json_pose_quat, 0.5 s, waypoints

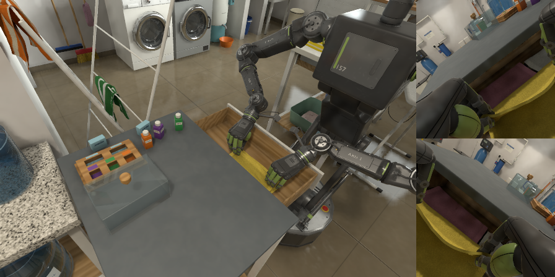R 442 -161 792, 26 15 -95, 94 17 28, 0, tips 17 37 125, 21 50 126, 9 52 126, -12 47 122, -28 49 109. L 446 11 792, 27 -14 -95, -94 16 -29, 0, tips 15 -38 125, 21 -50 125, 2 -47 125, -13 -47 122, -28 -49 109. Base. Camera 982 241 1495, -48 -53 -70, -78 62 6
{"right": {"position": [0.442, -0.161, 0.792], "rotation": [0.050, 0.627, 0.765, 0.142], "gripper": 0.000, "thumb": [0.017, 0.037, 0.125], "index": [0.021, 0.050, 0.126], "middle": [0.009, 0.052, 0.126], "ring": [-0.012, 0.047, 0.122], "little": [-0.028, 0.049, 0.109]}, "left": {"position": [0.446, 0.011, 0.792], "rotation": [0.058, -0.630, 0.761, -0.143], "gripper": 0.000, "thumb": [0.015, -0.038, 0.125], "index": [0.021, -0.050, 0.125], "middle": [0.002, -0.047, 0.125], "ring": [-0.013, -0.047, 0.122], "little": [-0.028, -0.049, 0.109]}, "base": [0.000, 0.000, 0.000]}

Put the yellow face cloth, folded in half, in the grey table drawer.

{"right": {"position": [0.418, -0.162, 0.768], "rotation": [0.037, 0.629, 0.766, 0.130], "thumb": [0.020, 0.077, 0.103], "index": [0.019, 0.027, 0.114], "middle": [0.005, 0.039, 0.120], "ring": [-0.012, 0.048, 0.122], "little": [-0.028, 0.050, 0.109]}, "left": {"position": [0.421, 0.011, 0.767], "rotation": [0.042, -0.633, 0.762, -0.129], "thumb": [0.020, -0.077, 0.104], "index": [0.019, -0.027, 0.114], "middle": [0.005, -0.038, 0.120], "ring": [-0.013, -0.048, 0.122], "little": [-0.028, -0.050, 0.109]}}
